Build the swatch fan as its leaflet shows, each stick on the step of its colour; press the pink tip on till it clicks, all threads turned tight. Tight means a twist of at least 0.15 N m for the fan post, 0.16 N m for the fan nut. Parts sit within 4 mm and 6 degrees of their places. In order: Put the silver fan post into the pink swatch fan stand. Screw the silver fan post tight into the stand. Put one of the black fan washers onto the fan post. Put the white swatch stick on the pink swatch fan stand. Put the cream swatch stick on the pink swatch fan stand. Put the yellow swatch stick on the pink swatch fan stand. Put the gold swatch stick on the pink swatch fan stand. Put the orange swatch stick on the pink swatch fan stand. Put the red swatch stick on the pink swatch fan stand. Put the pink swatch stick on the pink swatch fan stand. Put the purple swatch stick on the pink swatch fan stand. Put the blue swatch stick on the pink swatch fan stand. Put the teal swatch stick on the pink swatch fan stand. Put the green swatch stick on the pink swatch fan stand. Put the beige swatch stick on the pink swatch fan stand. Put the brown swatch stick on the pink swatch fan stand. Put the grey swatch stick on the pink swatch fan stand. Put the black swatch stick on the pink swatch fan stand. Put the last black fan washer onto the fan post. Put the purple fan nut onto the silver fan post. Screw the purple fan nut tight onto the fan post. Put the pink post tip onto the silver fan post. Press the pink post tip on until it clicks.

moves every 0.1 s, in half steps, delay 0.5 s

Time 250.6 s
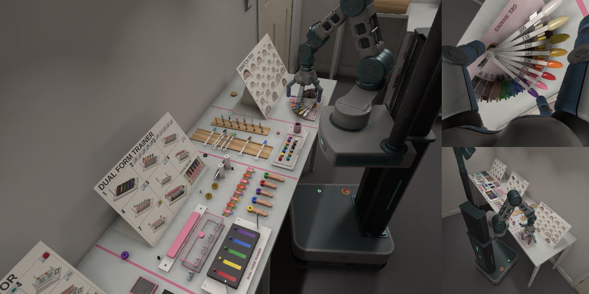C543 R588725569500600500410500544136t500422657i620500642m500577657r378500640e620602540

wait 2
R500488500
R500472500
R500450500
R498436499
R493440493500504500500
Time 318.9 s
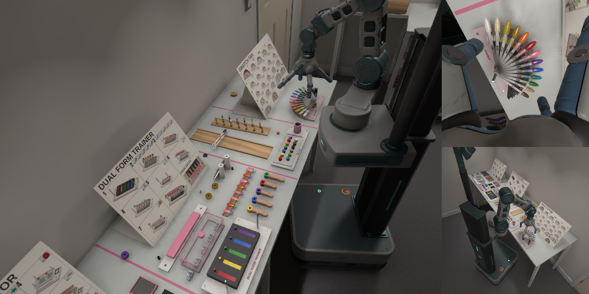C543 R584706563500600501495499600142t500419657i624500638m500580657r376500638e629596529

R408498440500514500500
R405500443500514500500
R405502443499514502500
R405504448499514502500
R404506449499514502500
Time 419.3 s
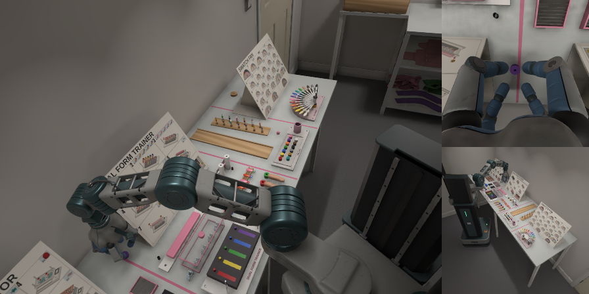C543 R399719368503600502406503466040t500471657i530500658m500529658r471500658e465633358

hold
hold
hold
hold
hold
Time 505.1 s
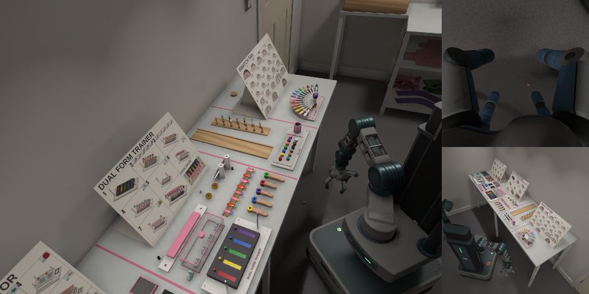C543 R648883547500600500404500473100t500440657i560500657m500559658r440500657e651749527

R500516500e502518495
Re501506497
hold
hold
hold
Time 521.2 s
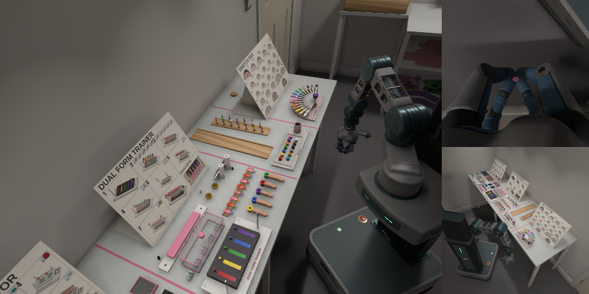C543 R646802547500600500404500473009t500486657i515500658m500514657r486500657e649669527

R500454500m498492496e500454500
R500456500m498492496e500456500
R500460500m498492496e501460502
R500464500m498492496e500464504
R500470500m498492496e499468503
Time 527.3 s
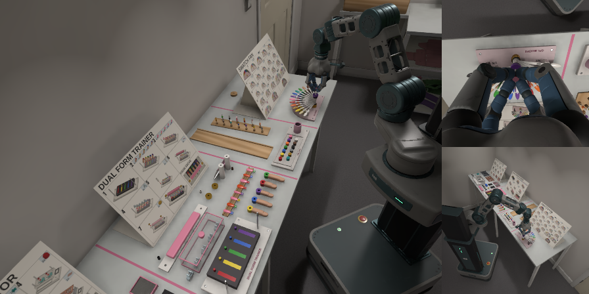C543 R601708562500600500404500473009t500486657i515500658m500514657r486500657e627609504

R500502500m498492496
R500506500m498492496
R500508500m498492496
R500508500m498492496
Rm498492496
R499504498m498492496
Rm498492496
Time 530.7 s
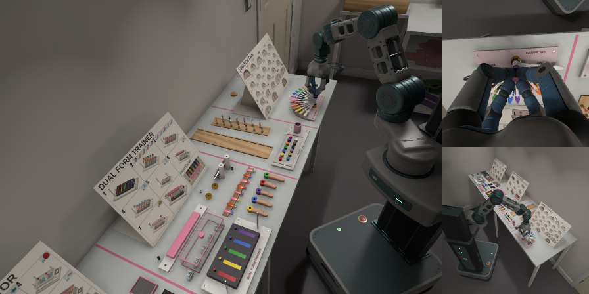C543 R601712562500600500404500473009t500486657i515500657m500514657r486500657e627610505

Rm498492496
Ri494500497m498492496
Rt500502499i497500499m499496498r504500498
Rt500499500i500500499m500501500r499500500
Rt500498500i502500500m500502500r498500500
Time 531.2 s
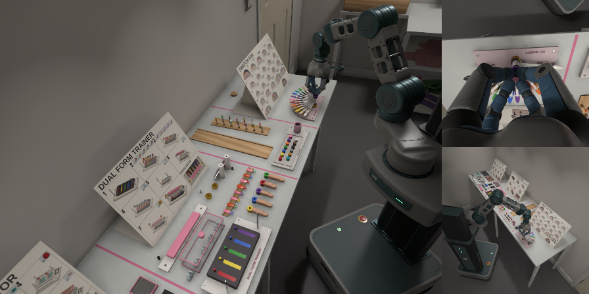C543 R601711562500600500404500473009t500486657i515500658m500514657r486500657e627610505

Rt500497500i503500500m500503500r497500500
hold
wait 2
Rr499500500
Ri500500499
hold
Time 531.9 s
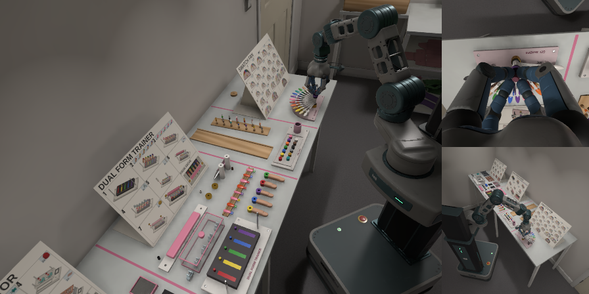C543 R601712562500600500404500473015t500483657i517500658m500517657r484500657e627610505

hold
hold
R501502497t500505500i496500500m500495500r505500500
R501504497
Rt500505500i495500500m500495500r505500500
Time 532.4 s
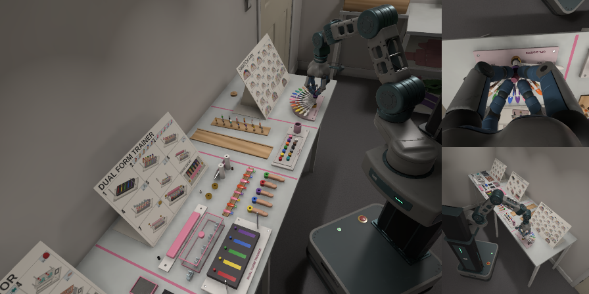C543 R601712562500600500404500473017t500483657i518500658m500518657r482500657e627610505

R501502497498500501500t500499499i495500500m500500499r499500499
Rt500503498i497500498m500495497r505500497
Rt500507497i493500496m500490495r510500495
Rt500506497i495500496m500491496r510500496
Rt500504498i496500497m500493497r507500497
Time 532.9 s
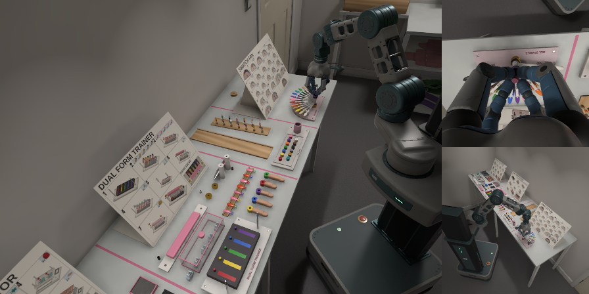C543 R601712562500600500404500473012t500485658i516500657m500516658r484500658e627610505

Rt500504498i496500498r507500497
Rt500505498i495500498m500492497r508500497
Rt500507497i492500496m500489495r511500495
R500500500t500512494i484500491m500482490r519500490
R498502501t500516491i478500487m500476485r525500485
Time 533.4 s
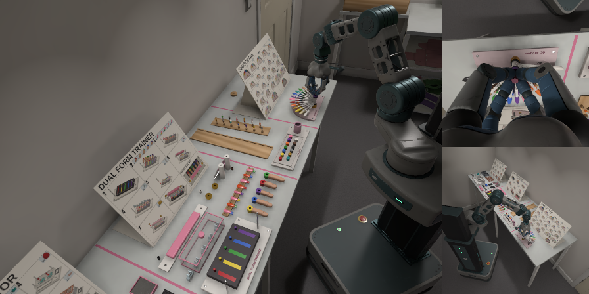C543 R601712562500600500404500473010t500486658i514500657m500515658r485500658e627610506

Rm500475485r525500485
Rt500514493i481500489m499478487r522500487
Rt500512494i483500491m499480489r520500489
R500502500t500511494i486500492m499483490r518500490
R500504500i484500491m499481490r519500489
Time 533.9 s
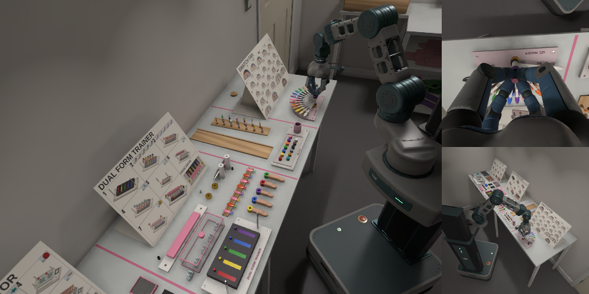C543 R601712562500600500404500473010t500486657i514500657m500515658r485500658e627610506

R500506500t500513493i482500490m499479488r521500488
Rt500515492i480500488m499477486r524500486
R500506500i479500487m499475485r525500485
Rm499476485
R499508498m499476485
hold
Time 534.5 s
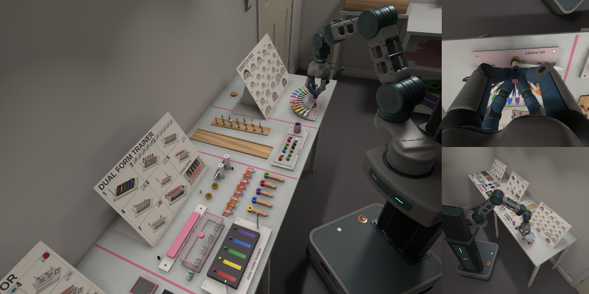C543 R601712562500600500404500473009t500487657i514500656m500515657r486500658e627611506

R500508500
R500510500
R500512500
hold
R500512500
hold
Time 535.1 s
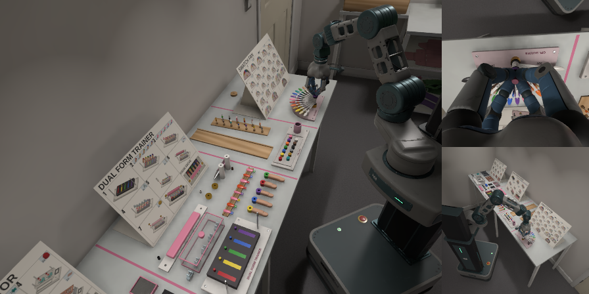C543 R601713562500600500404500473008t500487657i513500656m500514657r486500657e627611506

hold
hold
R500506500t500508496i489500494m499488493r513500493
R500504500t500501500i501500500m500499500r501500500
R500502500t500498500i502500500m500502500r498500500
Rt500496500i503500500m500503500r497500500
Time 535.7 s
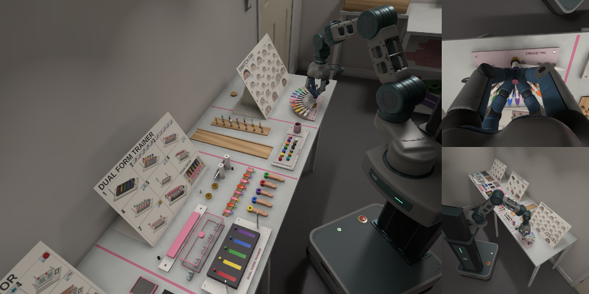C543 R601713562500600500404500473008t500487657i513500656m500514657r486500657e627611506

hold
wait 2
R500500500r499500500
Rt500499500
R500492500i501500501r499500500
R499484498502500499500m500501500
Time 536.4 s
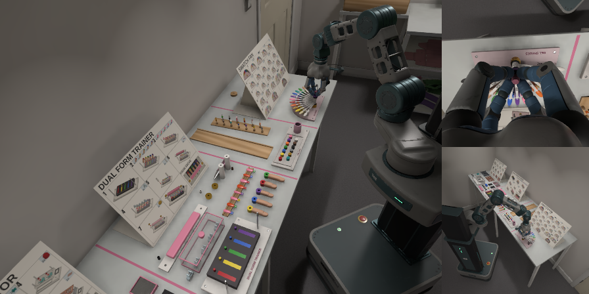C543 R601714562500600499404500473016t500483657i517500656m500518657r483500658e627611506

R499476498i501500501
R499472498i501500500
R501478502
R501486502
R500492500
hold
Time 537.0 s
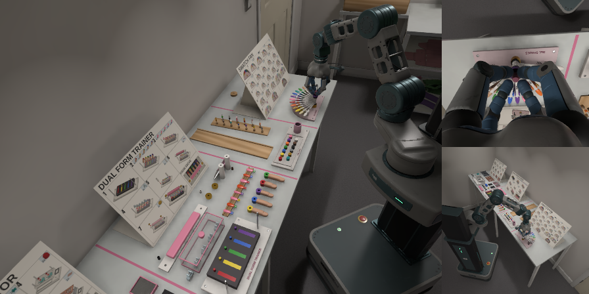C543 R601712562500600500404500473018t500482657i518500657m500518657r482500658e627610505

hold
hold
Rt500504500i496500500m500495500r505500500
hold
Rt500504500r505500500
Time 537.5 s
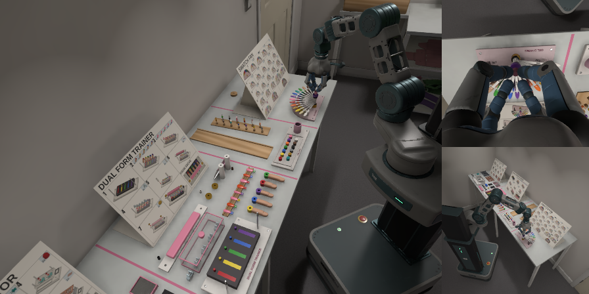C543 R601707562500600500404500473018t500482657i519500657m500519657r482500658e627609504

Rt500504500i496500500m500495500r506500500
Rt500504500i496500500m500495500r506500500
Rt500504500i496500500m500495500r506500500
Rt500505500i496500500m500494500r506500499
Rt500505500i495500500m500494499
R500504500t500506500i494500500m500494499
R500510500t500504499i495500499m500496498r505500498
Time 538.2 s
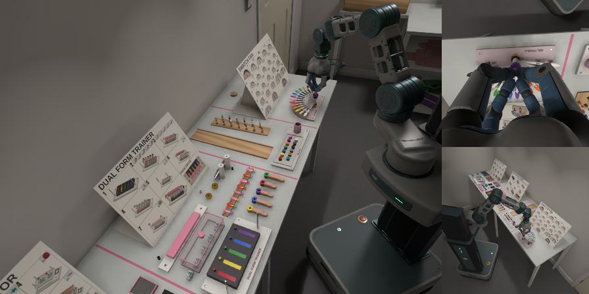C543 R601707562500600500404500473006t500488657i513500657m500513658r488500658e627609504

R500512500t500507496i492500496m500490495r511500495
R500512500t500507496m500490495r510500495
R500510500m500490495r511500495
R500510500t500509496i489500494m500487494r514500493
R500514500
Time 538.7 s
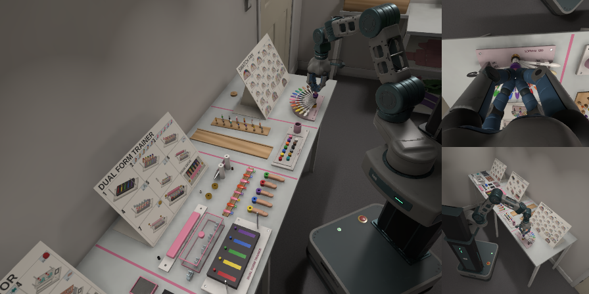C543 R601708562500600500404500473003t500489660i512500659m500511660r489500660e627609504

R502516499m500487494
R502518499
R502520499
R502520499
R502520499
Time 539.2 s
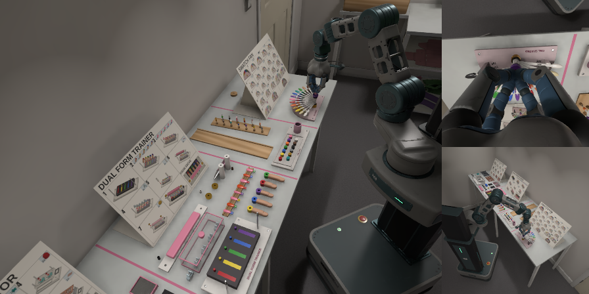C543 R601710562500600501404500473001t500490659i511500659m500510659r490500659e627609505

hold
R500518500
hold
hold
R500508500497500499500t500505498i494500497m500493497r507500497
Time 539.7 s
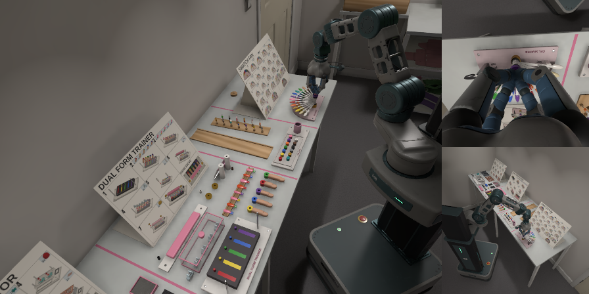C543 R601711562500600501404500473001t500490659i511500659m500510659r490500659e627610505

R500496500t500501500i501500500m500501500r500500501
R501474502t500495499i505500499m500505499r495500499
R500448500t500485498i515500499m500515498r486500498
R500426500t500475499i525500499m500524498r475500497
R500418500t500474499i528500499m500528499r472500498
R500424500t500480499i519500499
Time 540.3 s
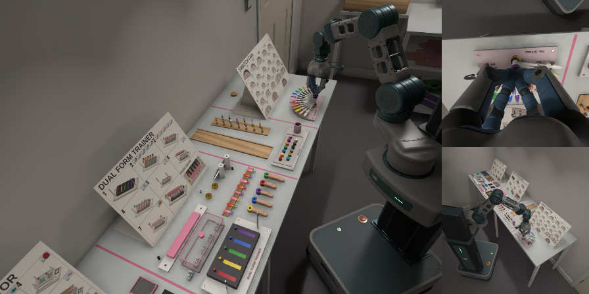C543 R601710562500600500404500473003t500489659i512500659m500511660r489500660e627610505

R500434500t500490499
R500448500
R500460500
R501474502
R501484502
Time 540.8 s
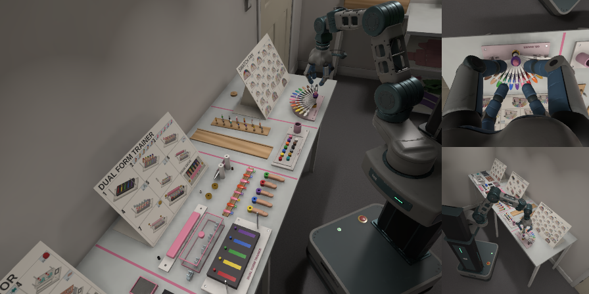C543 R601692562500600500404500473059t500461658i540500658m500539658r461500658e629605499

R500494500
hold
hold
R500500500
hold
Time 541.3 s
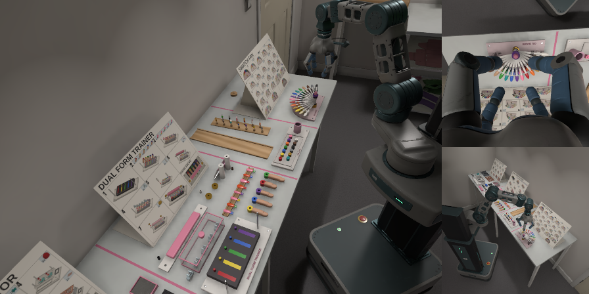C543 R601683562500600500404500473067t500457657i543500657m500543658r457500657e629604497

hold
hold
hold
hold
hold
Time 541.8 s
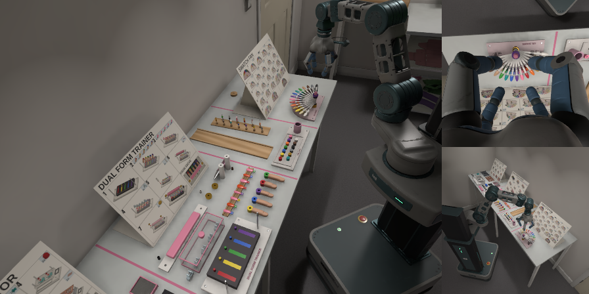C543 R601682562500600500404500473067t500457657i543500657m500543658r457500657e629604497

hold
hold
hold
hold
hold
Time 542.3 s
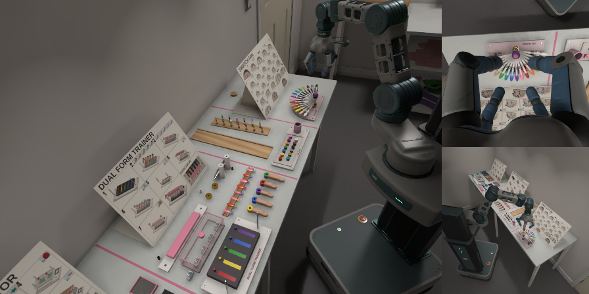C543 R601682562500600500404500473067t500457657i543500657m500543658r457500657e629604497

done
